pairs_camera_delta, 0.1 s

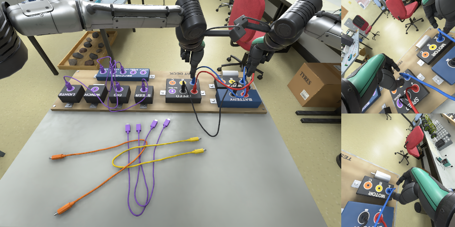R 272 -153 529, 1 64 77, 25 -75 62, 14, tips 15 26 124, 15 67 125, 6 43 74, -10 40 66, -21 39 59. L 79 -146 523, -1 63 77, -26 74 -62, 14, tips 15 -26 124, 15 -67 125, 6 -44 73, -10 -41 65, -21 -39 59. Base. Head 0 40. Camera 400, 0 -64 -77

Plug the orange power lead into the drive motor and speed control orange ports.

R: position x=+16 y=-18 z=-29 rotation rx=+0.2 ry=-0.4 rz=-1.3 grip=-1 thumb thumb_x=+0 thumb_y=+0 thumb_z=+0 index index_x=+0 index_y=+0 index_z=+0 middle middle_x=+0 middle_y=+0 middle_z=-1 ring ring_x=+0 ring_y=+0 ring_z=-1 little little_x=+0 little_y=+0 little_z=+0 | L: position x=-9 y=-14 z=-13 grip=-1 thumb thumb_x=+0 thumb_y=-1 thumb_z=+0 index index_x=+0 index_y=+0 index_z=+0 middle middle_x=+0 middle_y=+0 middle_z=+0 ring ring_x=+0 ring_y=+0 ring_z=+0 little little_x=+0 little_y=+0 little_z=+0 | base forward=+0 left=+0 turn_left=+0.0 | head pan=+0.2 tilt=-0.1
